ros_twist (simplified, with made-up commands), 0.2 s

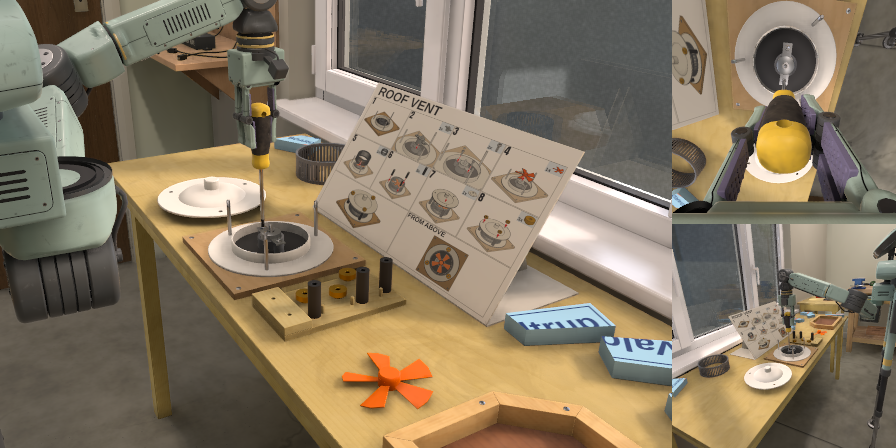R 627 343 221, 0 0 -100, -100 -10 0, 35. Base. Camera 135 -740 568, 47 78 -40, 86 -51 1

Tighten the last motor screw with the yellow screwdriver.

twist: {linear: {x: 0.001, y: 0.002, z: 0.000}, angular: {x: 0.01, y: -0.03, z: -0.18}}
gripper: {position: 0.026}
cmd_vel: {linear: {x: 0.000, y: 0.000}, angular: {z: 0.00}}
